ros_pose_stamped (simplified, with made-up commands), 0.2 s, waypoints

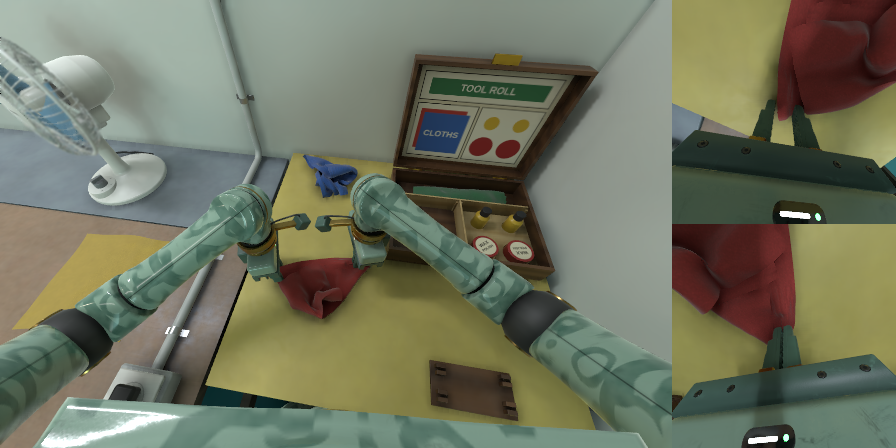R 434 -31 794, -1 9 -100, 97 24 1, 2. L 402 146 795, 1 -8 -100, -98 -21 1, 25. Base. Head 3 54. Camera 152 4 1329, 58 3 -81, 5 -100 0
right_pose: {position: {x: 0.4342, y: -0.0307, z: 0.7940}, orientation: {x: -0.615, y: -0.787, z: -0.032, w: 0.032}}
right_gripper: {position: 0.0017}
left_pose: {position: {x: 0.4024, y: 0.1459, z: 0.7949}, orientation: {x: 0.778, y: -0.627, z: 0.029, w: 0.030}}
left_gripper: {position: 0.0248}
base: {forward: 0.0000, left: 0.0000, turn_left: 0.000}
head: {pan: 0.051, tilt: 0.949}

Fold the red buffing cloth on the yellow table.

right_pose: {position: {x: 0.4337, y: -0.0308, z: 0.7916}, orientation: {x: -0.615, y: -0.787, z: -0.031, w: 0.033}}
right_gripper: {position: 0.0004}
left_pose: {position: {x: 0.4028, y: 0.1460, z: 0.7924}, orientation: {x: 0.778, y: -0.627, z: 0.029, w: 0.031}}
base: {forward: 0.0001, left: 0.0000, turn_left: 0.000}
head: {pan: 0.053, tilt: 0.949}
